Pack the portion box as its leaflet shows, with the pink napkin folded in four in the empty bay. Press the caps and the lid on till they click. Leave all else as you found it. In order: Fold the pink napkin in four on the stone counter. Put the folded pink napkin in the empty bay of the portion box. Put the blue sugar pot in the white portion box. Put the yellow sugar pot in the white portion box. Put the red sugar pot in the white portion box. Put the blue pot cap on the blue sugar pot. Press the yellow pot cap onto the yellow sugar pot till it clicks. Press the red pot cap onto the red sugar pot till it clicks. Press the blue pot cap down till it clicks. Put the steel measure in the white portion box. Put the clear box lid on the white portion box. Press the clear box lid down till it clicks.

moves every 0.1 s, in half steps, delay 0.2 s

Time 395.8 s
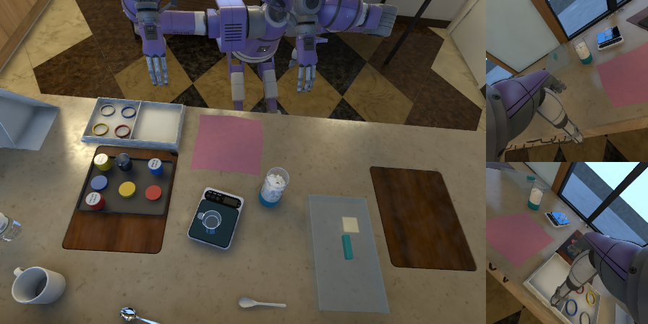C560 R449657426500600500520500402096t515488623i521606624m504606625r487607622e423663495 L561660431500600500480500598096t515512623i521394624m504394625r487393622e629628470

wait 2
Li501500500r500511501
Li502500500m501500500r500542494
Li502500500m502500500r502563467
Lr503550448
Lr502522457
Lr501503477
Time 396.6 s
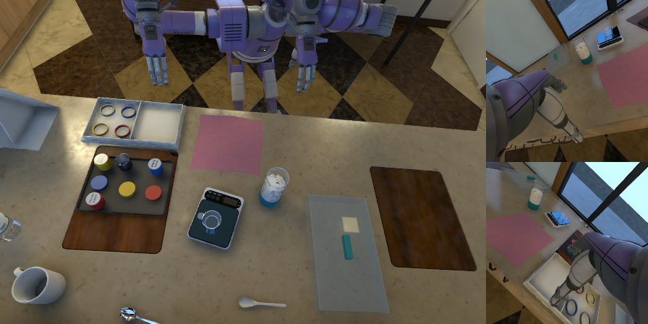C560 R449657426500600500520500402096t515488623i521606624m504606625r487607622e423663495 L561660431500600500480500598096t515512623i523394624m505394625r488439613e629628470

hold
Lr500499496
hold
Ri501500500r500489501
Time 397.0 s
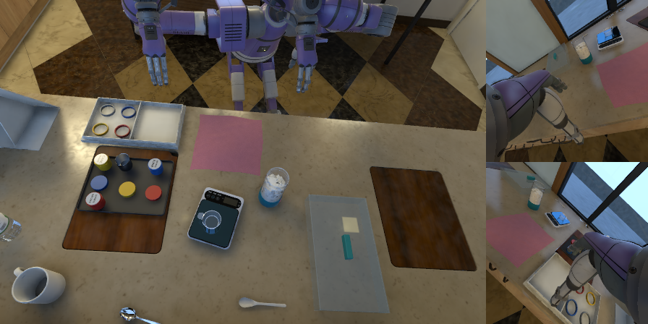C560 R449657426500600500520500402096t515488623i521606624m504606625r487607622e423663495 L561660431500600500480500598096t515512623i523394624m506394625r490460568e629628470

Ri502500500m501500500r500458494
Ri502500500m502500500r502437467
Rm502500500r503451448
Rr502479458
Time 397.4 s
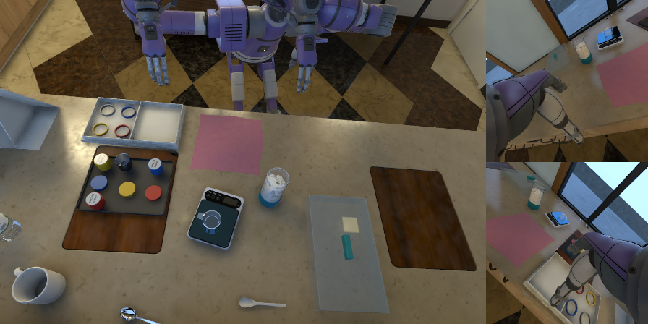C560 R449657426500600500520500402096t515488623i523605624m505606625r488561613e423663495 L561660431500600500480500598096t515512623i523394624m506394625r490460566e629628470

Rr501497480
Rr500499493
Rr500500495
B502499495
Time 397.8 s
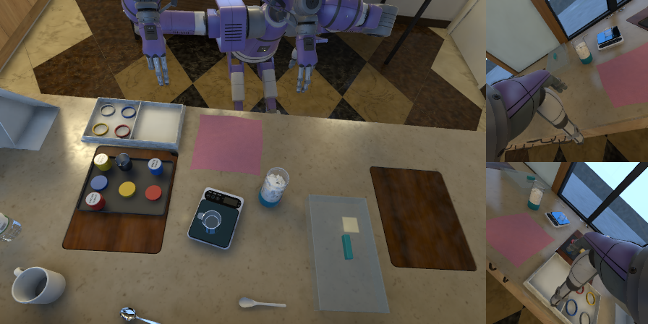C560 R449657426500600500520500402096t515488623i523606624m506606625r490540570e423663495 L561660431500600500480500598096t515512623i523394624m506394625r490460566e629628470

B508495482
B517490464
B525485447
B529482436
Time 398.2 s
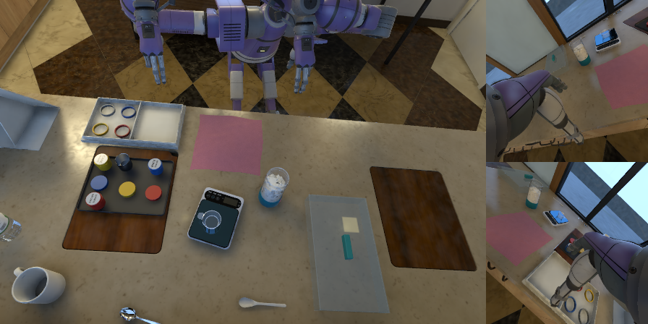C560 R445657428500600500517500401096t515488623i523606624m506606625r490540566e421663496 L557660429500600500483500599096t515512623i523394624m506394625r490460566e627628467

B531480430
B531481431
B528483438
B522486451
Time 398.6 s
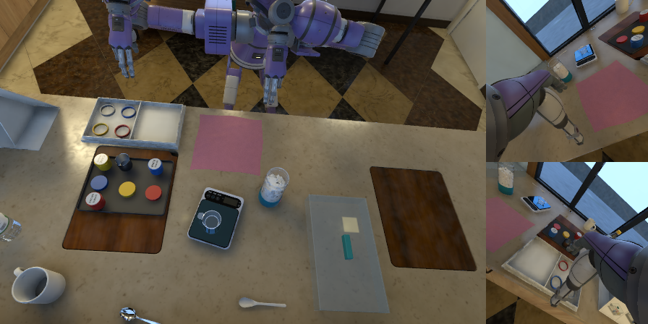C560 R420657434500600500499500400096t515488623i523606624m506606625r490540566e411663505 L531660415500600500501500600096t515512623i523394624m506394625r490460566e609628442

B515490466
B507496484
hold
hold
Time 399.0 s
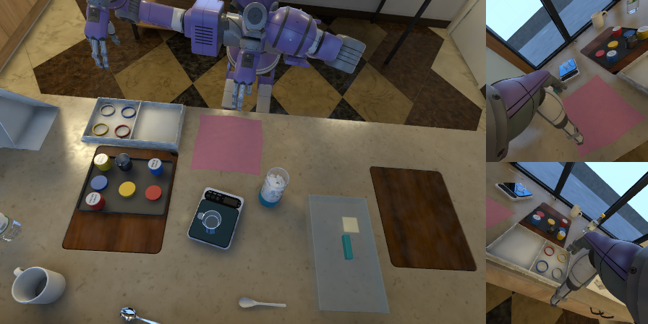C560 R403657441500600500486500401096t515488623i523606624m506606625r490540566e403663515 L510660408500600500514500599096t515512623i523394624m506394625r490460566e589628423

hold
hold
hold
hold
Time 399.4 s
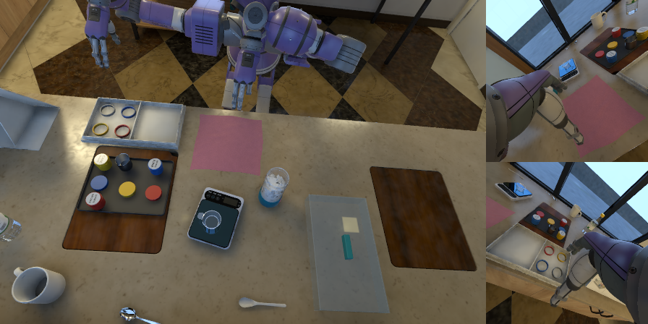C560 R404657441500600500486500401096t515488623i523606624m506606625r490540566e403663515 L511660409500600500514500599096t515512623i523394624m506394625r490460566e588628422

hold
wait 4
R498500500498502498500
R496500498
R494500498498504498500
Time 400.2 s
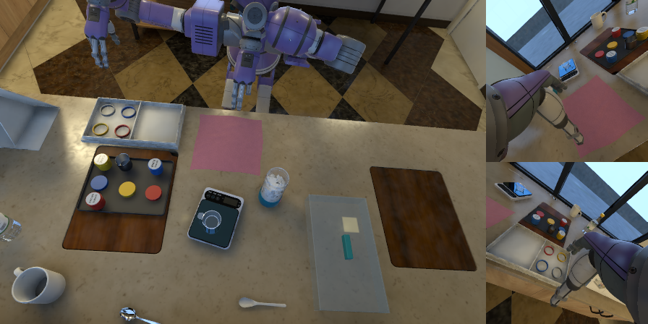C560 R404657441500600500486500401096t515488623i523606624m506606625r490540566e402663515 L511660409500600500514500599096t515512623i523394624m506394625r490460566e588628422

R492500498498504498500
R492500498496504496500e498508502
R490502496494504496500e498510502
R490502496494506496500e498510502
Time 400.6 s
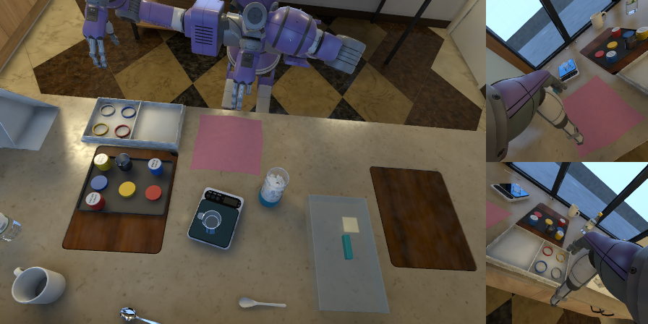C560 R403657441502600498484498401096t515488623i523606624m506606625r490540566e403663516 L511660408500600500514500599096t515512623i523394624m506394625r490460566e588628422

R488502494494506496500e498506502
R488502494494506494500e498508502
R486502492494506494500e498510502
R486504492494508492500e498512500
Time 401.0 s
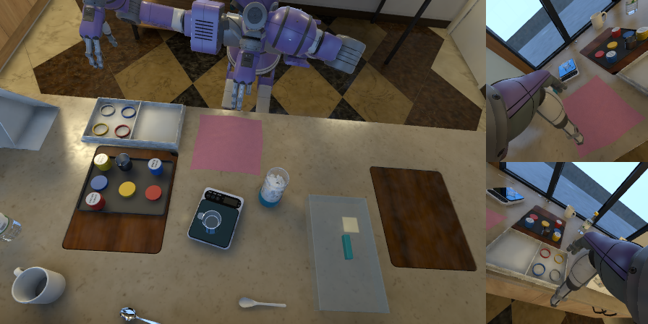C560 R401657439505600494480495402096t515488623i523606624m506606625r490540566e403665516 L511660409500600500514500599096t515512623i523394624m506394625r490460566e588628422

R486504490492508492500e500514498 Le500502498
R486504490492508492500e500514500
R486504488490506492500e500516498 Le500502498
R486508486492506490500e500518496
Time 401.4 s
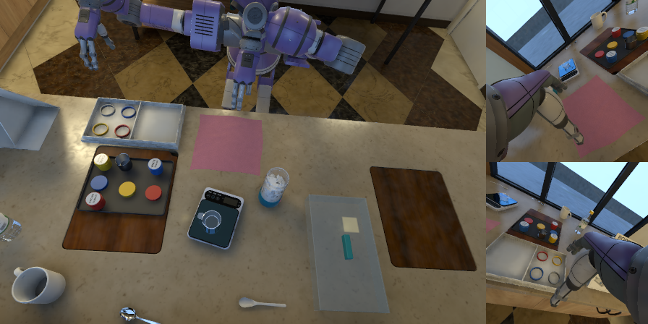C560 R398658437510599488474491404096t515488623i523606624m506606625r490540566e402667516 L511660409500600500514500599096t515512623i523394624m506394625r490460566e588628422

R486504482490508490500e500518492 Le502496502
R486508480490508490500e500516490
R490504478490506490500e500516488
R490508476490506490500e500520486
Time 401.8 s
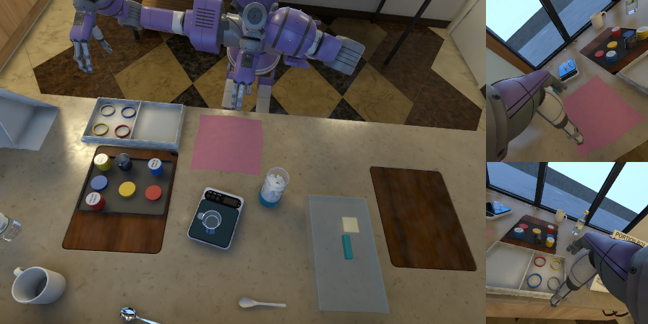C560 R395659433517597480468486406096t515488623i523606624m506606625r490540566e402671514 L511660409500600500514500599096t515512623i523394624m506394625r490460566e588628422

R492504472490506490500e500520486
R494504470490504490500e500518484
R496504466490502490500e500518482
R498500462488502490500e500518478
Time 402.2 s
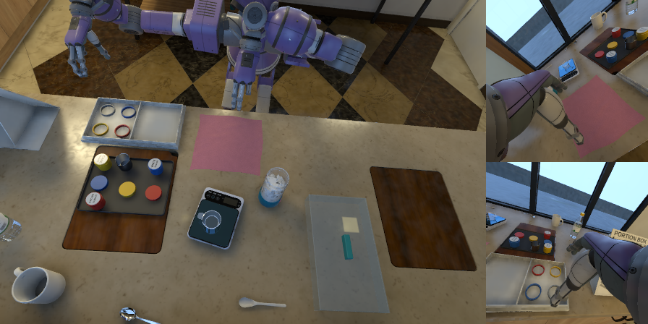C560 R394660428522594474464483408096t515488623i523606624m506606625r490540566e402674512 L511660409500600500514500599096t515512623i523394624m506394625r490460566e588628422

R500500462490504490500e500516476
R504496458490502492500e500512472
R508494456490500494500e500508470
R510492454490500494500e500506468
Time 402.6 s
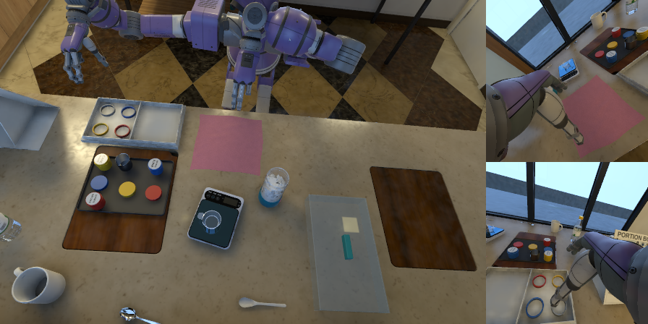C560 R394660421528590467461479410096t515488623i523606624m506606625r490540566e402677508 L511660408500600500514500599096t515512623i523394624m506394625r490460566e588628422

R514492452490500494500e500504466
R524492448492498496500e502504464
R534494442492496496500e502500462
R544498438494492500500e502496460
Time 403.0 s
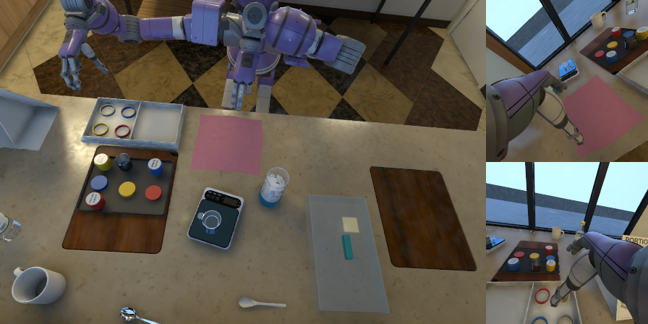C560 R396658411532587461461475412096t515488623i523606624m506606625r490540566e402678501 L511660409500600500514500599096t515512623i523394624m506394625r490460566e588628422

R554504436494490502500e502496460
R562506436496488502500e504496462
R570508438496488504500e506496458
R572508444496486506500e506492462
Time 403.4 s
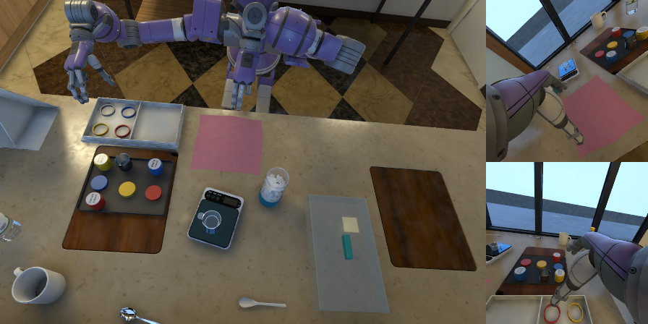C560 R406658398534585460466472410096t515488623i523606624m506606625r490540566e402677493 L511660408500600500514500599096t515512623i523394624m506394625r490460566e588628422

R574510448498486508500e506490466
R574508452498486508500e506484466
R572506458498486508500e506482470
R570506462498488508500e506480472
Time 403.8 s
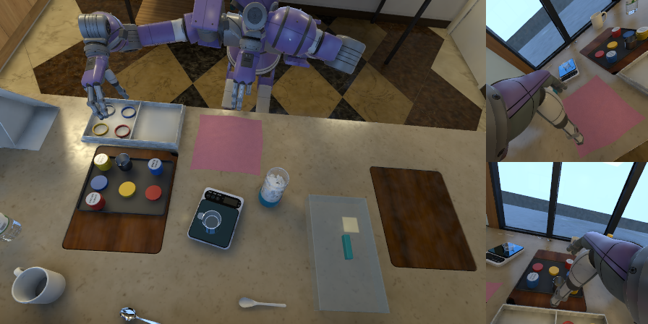C560 R421660387534586462476469408096t515488623i523606624m506606625r490540566e404675485 L511660409500600500514500599096t515512623i523394624m506394625r490460566e588628422

R566504466498488510500e506476474
R564506472498488510500e506472476
R560506476498488510500e506476480
R552506480498490508500e506476482
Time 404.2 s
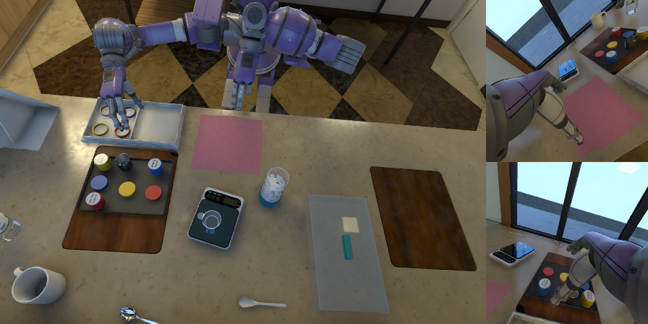C560 R436661379531588465488467406096t515488623i523606624m506606625r490540566e405670477 L511660408500600500514500599096t515512623i523394624m506394625r490460566e588628422

R546506482498492508500e504476488
R542506486498492510500e504476490
R540506488498494510500e506478486
R534506490498494508500e504480492
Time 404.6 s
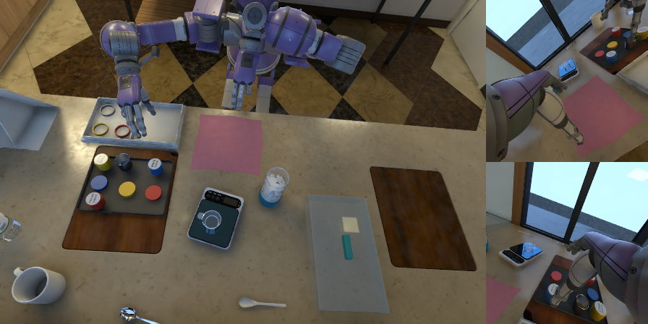C560 R445663375528590465495465406096t515488623i523606624m506606625r490540566e406666475 L511660408500600500514500599096t515512623i523394624m506394625r490460566e588628422

R528508492500494508500e504482492
R522504494500496506500e504484492
R520504496500496506500e502484496
R518504496500496506500e502484496
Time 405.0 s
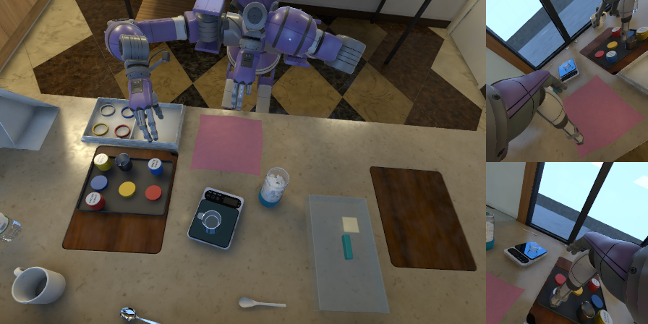C560 R452664373523591466502465406096t515488623i523606624m506606625r490540566e407661472 L511660409500600500514500599096t515512623i523394624m506394625r490460566e588628422

R514502498e502488496
R510504498500498502500e502494496
Re500498498
R502502498500500502500
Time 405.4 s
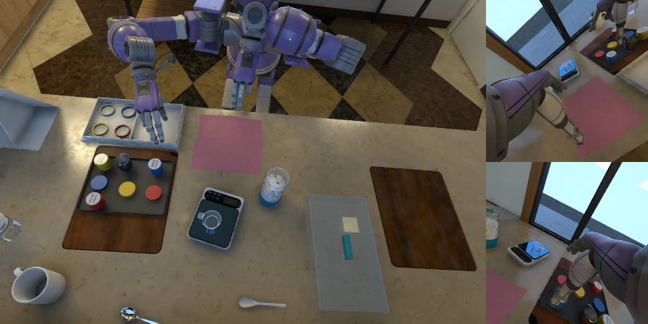C560 R455665373521592466504465407096t515488623i523606624m506606625r490540566e408658471 L511660409500600500514500599096t515512623i523394624m506394625r490460566e588628422

hold
hold
hold
R520514516506502504500t500505501i500491501m500494500 L514520488500498500500t500495501i500509501m500506500
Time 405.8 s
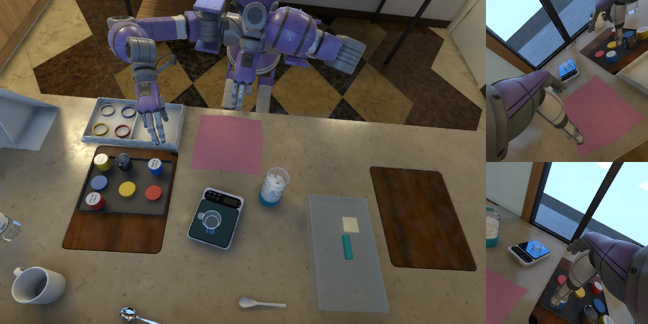C560 R455665372520592466505465407096t515488623i523606624m506606625r490540566e408658471 L511660408500600500514500599096t515512623i523394624m506394625r490460566e588628422

R540530532516506508500t500511501i500486501m500489500 L530540474t500489501i500514501m500511500
R562544546522510512500t500511501i501486500m500488500 L546560462500496500500t500489501i501514500m500512500
R570552552526512514500t500513500i501489500m500488500e516478474 L554568456500494500500t500487500i501511500m500512500
R572556556528512514500t500512500i500488500m500488500e522478464 L556574454500494500500t500488500i500512500m500512500
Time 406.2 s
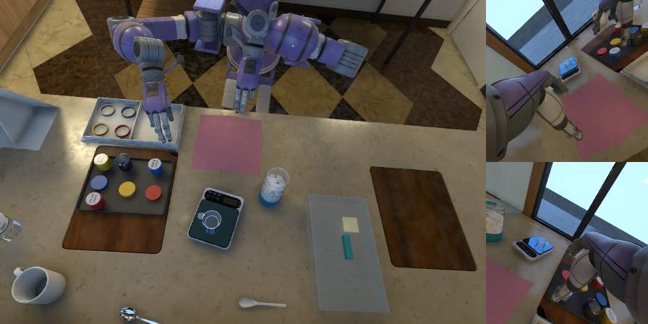C560 R460669377516595472503471404085t515496624i523594625m506598625r490540566e409658470 L515665405500600500513500599085t515504624i523406625m506402625r490460566e591630421

R572556556530512514500t500512500i500494500m500488500 L556574454500494500500t500488500i500506500m500512500
R568564552530510514500t500505500i500495500m500490500 L550580458t500495500i500505500m500510500
R560570546526508514500t500504500i500496500m500495500 L542584466500496500500t500496500i500504500m500505500e542544504
R540580532516506508500t500503500m500497500 L526584478t500496500m500503500
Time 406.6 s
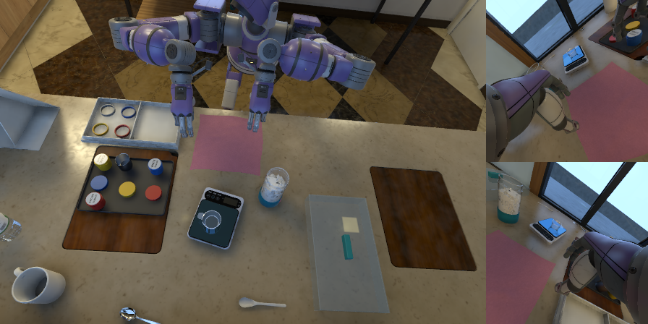C560 R474681389505599490497490401057t515510624i524582625m506583625r490540566e413654463 L526680396500600500508500600057t515490624i524418625m506417625r490460566e602641420

R522580518t500504500i500498500 L514578488i500502500
R508570508t500504500i500498500m500497500 L504564496t500497500i500502500m500503500
R504548502t500511499i499494500m500494499r500500497 L502544498t500489499i500506500m500506499r500500498
R502526502500500500500t500501500i500501500m501500500r500500499 L500522500t500499500i500499500m501500500r500501500
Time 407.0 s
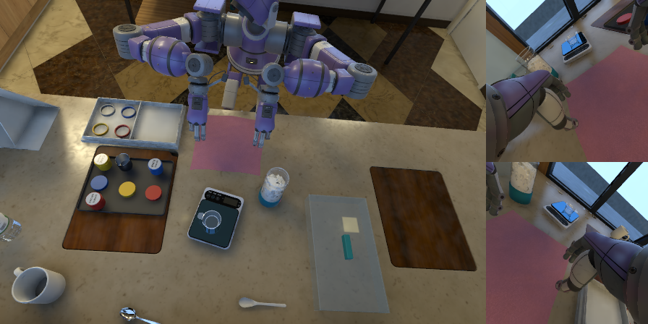C560 R482698395500600499493499400048t515515624i524578625m506578625r490540566e417658456 L531698392500600500507500600048t515486624i524422625m506422625r490460566e609652420

Rt500498500i500502500m500502500r500500501 Li500498500r500500501
hold
Rr500500501
hold
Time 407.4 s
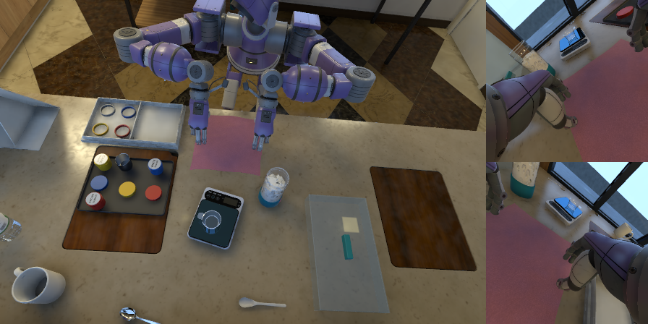C560 R482701395500600499493499400046t515517624i523578625m506577625r490540566e417660456 L531701392500600500507500600046t515483624i524422625m507423625r490460566e609654420

hold
R500518500e498500502 L500518498
R500534500500502500500 L500536498
R500542502 L502542500
R500534502 L500534500
R500520500 L500520500
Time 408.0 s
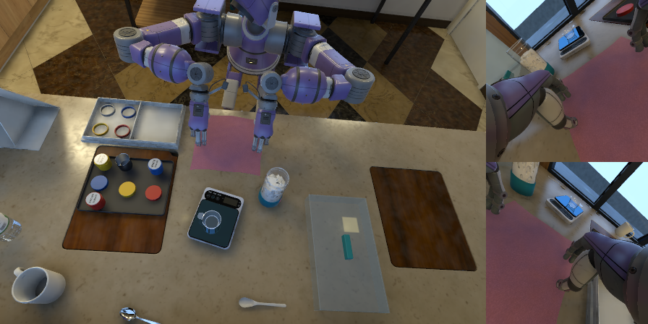C560 R482705395500600499493499400047t515516624i524578625m506578625r490540566e416661456 L531705391500600500507500600047t515484624i524422625m507422625r490460566e609656419

hold
Lm499499500
R500510500 Lt500501500
Li500499500
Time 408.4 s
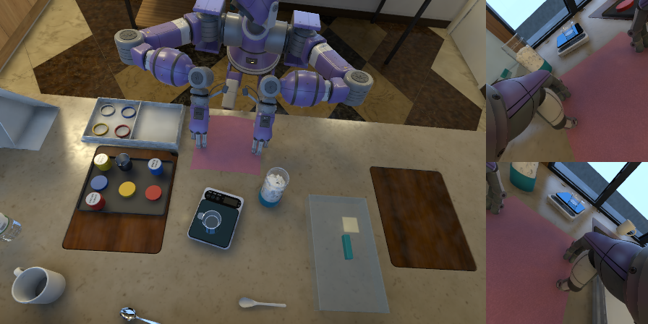C560 R482708395500600499493499400047t515516624i523578625m506578625r490540566e416662456 L531708391499600499507501600047t515484624i524422625m507422625r490460566e609658419

Rm501501501 L500510500
Ri501501500 L500508500m500499501
Rt500500501 Lt501501501
Rm500502501
hold
Ri499500500 Lt501502500
Rt501503500i499497500m500498500 Lt501498500i500503500m500502500
Rt500505500i500495500m500495500 Lt500495500i500505500m500505500
Ri500495500m500495500
Ri500495500m500495500 Li500505500m500505500
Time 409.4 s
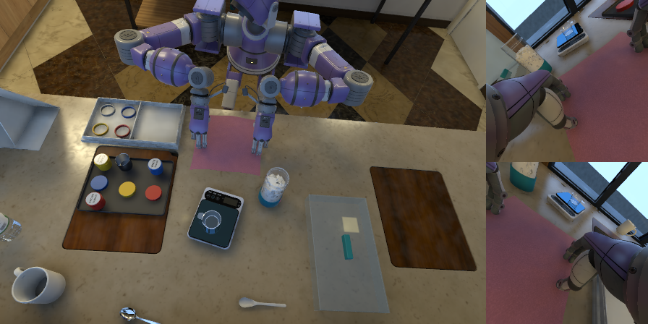C560 R482708395500600499493499400047t515516625i524578625m506578625r490540566e416662456 L531708391500600500507500600047t515484624i523422625m506422625r490460566e609658419

Rt501505500i500495500m500495500 Lt500494500i500505500m500505500
Rt501506500i500495500m500495500 Li500505500m500505500
Ri500495500m500495500 Li500505500m500505500
Rt501507499i500495500m500495500 Lt501493499i500505500m500505500
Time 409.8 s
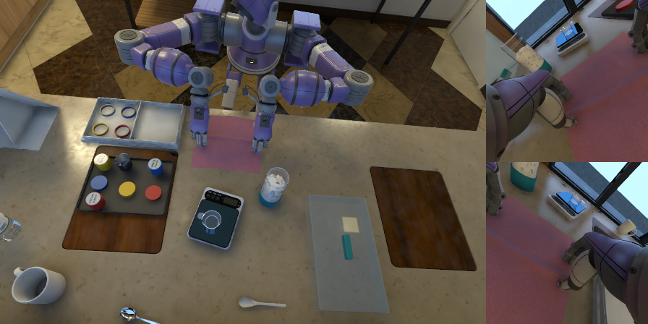C560 R482708395500600500493500400038t514517625i524570625m506570625r490540566e416662456 L531708392500600500507500600038t514482625i523429625m506430625r490460566e609658419

Rt501508499i500495500m500495500 Li500505500m500505500
Ri500495500m500495500 Lt501493499i500505500m500505500
Rt500505500i500495500m500495500 Lt500495500i500504500m500505500
Rt500505500i500495500m500495500 Lt500495500i500504500m500505500
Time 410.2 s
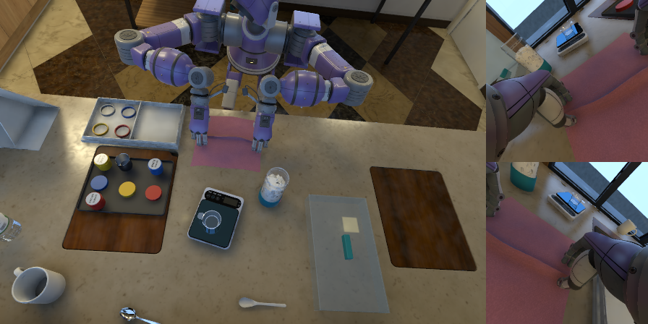C560 R482708395500600499493500400027t515522624i524564625m506564625r490540566e416662456 L531708391500600500507500600027t515478624i523435625m506436625r490460566e609658419

Rt500505500i500495500m500495500 Lt500495500i500504500m500505500
Rt500506500i500495500m500495500 Lt500495500i500504500m500505500
Rt500506500i500495500m500495500 Lt500494500i500504500m500505500
Rt500507500i500495500m500495500 Lt500493500i500504500m500505500
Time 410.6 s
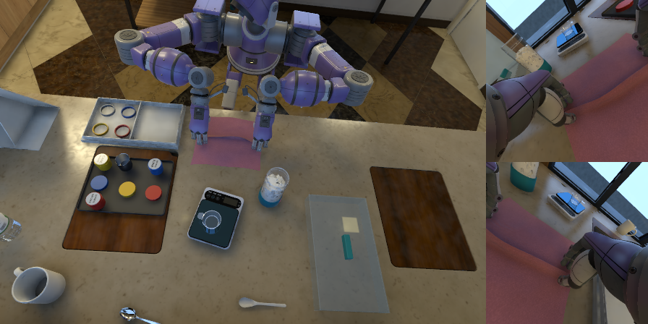C560 R482708395500600499493499400020t515524624i524559625m506559625r490540566e416662456 L531708392500600500507500600020t515475624i523440625m506441625r490460566e609658419

Rt500508500i500495500m500495500 Lt500492500i500505500m500505500
Rt500509500i500494500m500495500 Lt500491499i500505500m500505500
Rt500510499i500494499m500495500 Lt500490499i500505500m500505500
Rt500511499m500496500 Lt500489499i500505500m500504500
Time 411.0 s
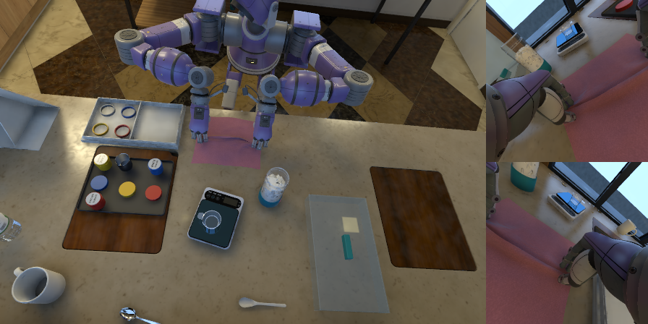C560 R482708396501600500493500400010t515527625i524552626m506552625r490540566e416662456 L531707392500600500507500600011t515473626i524446625m506448625r490460566e609657419

Rt500512499 Lt500490499i500505499m500503500
Lt500489499i500504499
Rt501511499 Lt500489499
Rt501512499 Lt500489499
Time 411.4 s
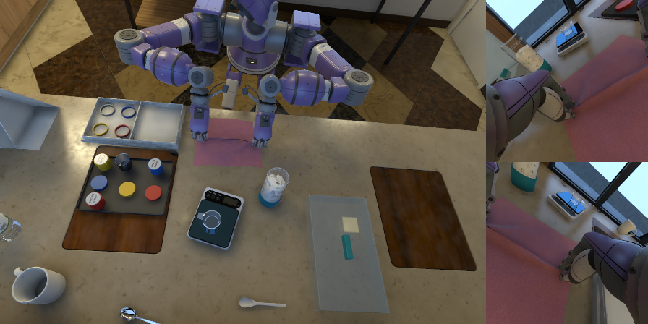C560 R482708396501600500493500400000t514532626i524547625m507548626r490540566e416662456 L531707392500600500507500600001t515468626i524451625m506453626r490460566e609657419

Rt501512498 Lt500488498
Rt501514496i499497499m499495498 Lt501481493i497507497m499507496r500500499
Rt503528490i496491496m498489494r500500497 Lt503468486i495513494m498513492r500500497
Rt505538482i494486493m497484490 Lt505458478i493518491m497518488
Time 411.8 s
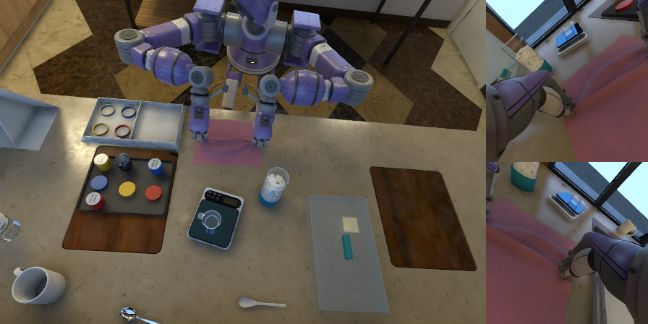C560 R482708395501600499493499400000t514537627i524547625m507548626r490540566e416662456 L531707392499600500507500600000t515464627i524451625m506452626r490460566e609657419

Rt505539480i494484492m497484489r500500497 Lt505459479r500500497
Rr500500497 Lr500500497
Ri493485492
Rr500500497 Lr500500497
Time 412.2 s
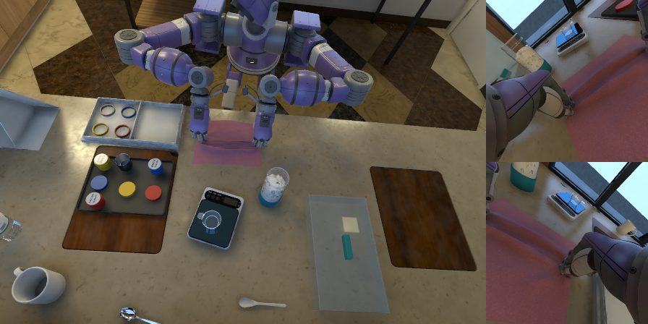C560 R482708395500600499493499400000t516543625i524546624m507545625r490540563e416662456 L531707392500600500507500600000t515463626i524452625m507453626r490460563e609657419

Rr500501497
Ri493485492 Lr500499497
R498498498r500501497 L500498498r500499497e502488502
R500484498 L500484498e498482502
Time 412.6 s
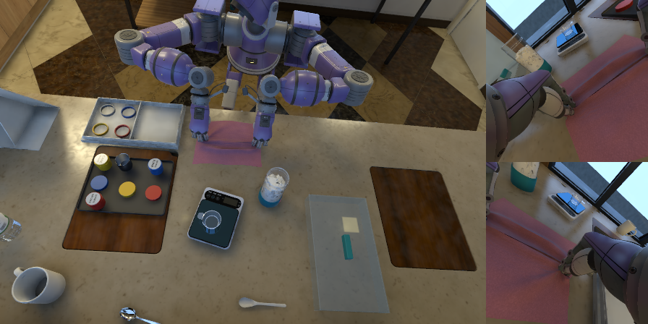C560 R482708395500600499493499400000t515545625i525546624m506544624r490540560e416662456 L531707392500600500507500600000t516462626i525452625m507453626r490459560e609657419

R502472498r500501498 L498474498r500499498
R502470502r500501499 L498472500
R502476500r500502499 L498478500r500499499
hold
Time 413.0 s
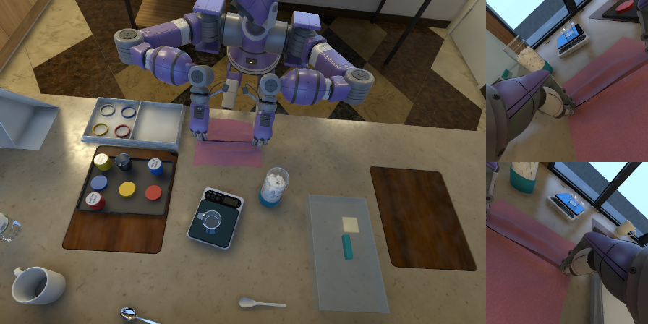C560 R482705395500600500492500400000t515545625i524547625m506545624r490542557e417661456 L531705391500600500507500600000t516462626i525452625m507453626r490458557e609655419

Rt500498500i500503501m500506501r500500501 Lr500499500
Rr500498505
Rr500497507
Rt500508497i498496498m500499499r500499504
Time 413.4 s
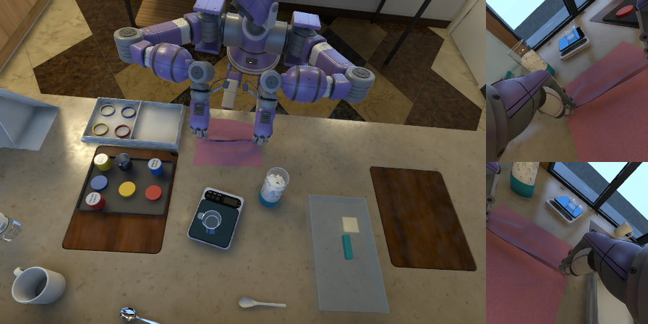C560 R483702395500600499493499400000t515545625i524549625m506545624r490543556e417660456 L531702391500600500507500600000t516462626i525452625m507453626r490457556e609654419

Rt500510496i498495498m500497499r500501497
Rt501507497i499496498m500499500r500500497
Rt500501499i500499499m500502501r500501497
Rt500498499i500502500m500505501r500501500
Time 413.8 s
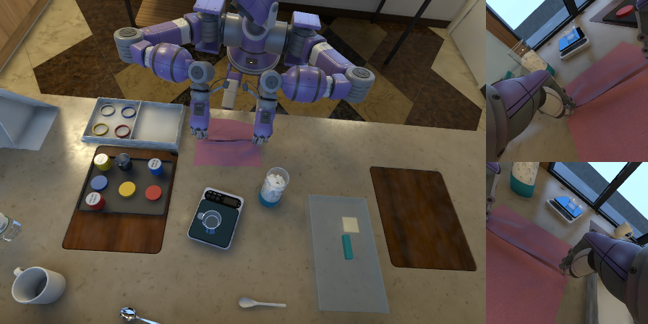C560 R483702395500600499493499400000t515545624i524551626m506548624r490541560e417660456 L531702391500600500507500600000t516462626i525452625m507453626r490457556e609654419

Rt500485501i502513502m500517503r500499503
Rt500472501i502524502m500529503r500499505
Rt500470500i500525500m500528500r500499506
Rt500481499i498518498r500499505
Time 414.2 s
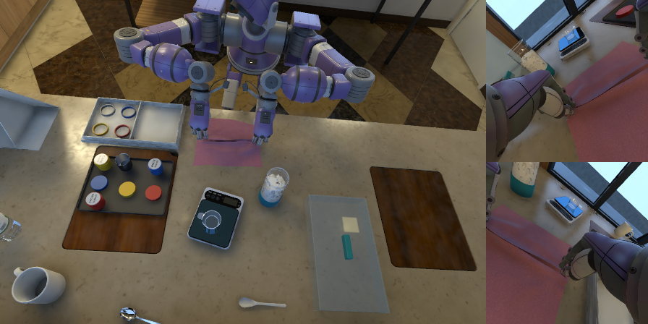C560 R483702395500600499493499400008t516536624i526559627m506559626r490541560e417660455 L531702391500600500507500600000t516462626i525452625m507453626r490457556e609654419

hold
hold
Rt499500501m501500500
hold
